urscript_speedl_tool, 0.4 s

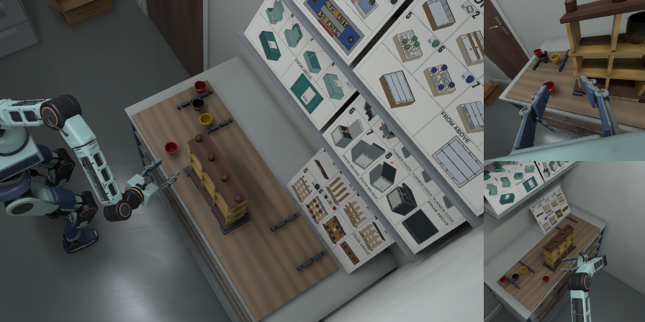R -168 1568 695, 46 48 75, 85 1 -53, 68. Base. Camera 1744, 6 90 43, 100 -7 0

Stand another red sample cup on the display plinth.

speedl(in_tool([-0.048, -0.120, 0.167, 0.50, 0.18, -0.29]), a=5)
rq_move(129)
set_base([0.000, 0.000, 0.000])
